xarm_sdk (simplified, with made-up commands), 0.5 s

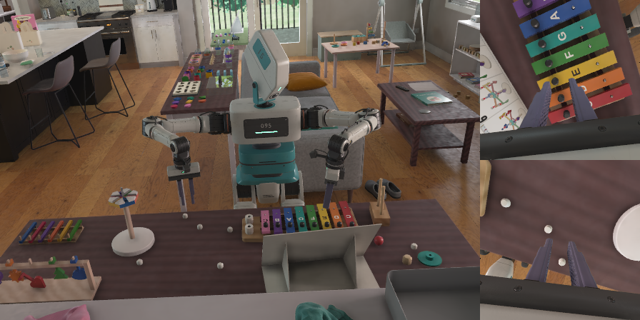R 440 -350 889, 0 0 -100, 19 -98 0, 29. L 519 217 897, -3 -13 -99, -97 25 -1, 34. Base. Camera 1961 -49 1830, -89 -4 -45, -1 100 -7
right.set_servo_cartesian([440.1, -349.5, 888.9, 180.0, -0.1, 11.1])
right.set_gripper_position(192)
left.set_servo_cartesian([518.9, 217.1, 897.2, -179.7, -7.9, -104.4])
left.set_gripper_position(228)
base.move(0.0, 0.0, 0.0)

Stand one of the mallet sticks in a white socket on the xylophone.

right.set_servo_cartesian([440.1, -349.5, 888.7, 179.9, -0.1, 11.2])
left.set_servo_cartesian([489.4, 322.2, 939.4, -180.0, -7.9, -104.4])
